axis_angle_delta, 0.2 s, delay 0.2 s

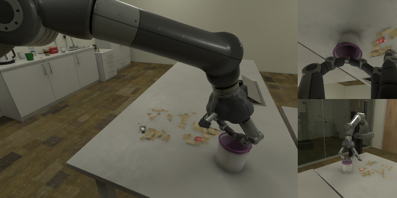R 513 -721 113, 26 -29 -92, 64 76 -6, 11, tips 0 -20 158, 30 114 166, 0 15 161, -30 114 166. Camera 45 -650 449, 81 38 -45, 40 -91 -3

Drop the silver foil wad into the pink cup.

position: 0.0 0.0 0.0; rotation: -0.98 -0.20 -0.10 0.2; gripper: 0.8; thumb: 0.0 0.1 0.0; index: 0.0 0.1 -0.1; middle: 0.0 -0.1 0.0; ring: 0.0 0.1 -0.1
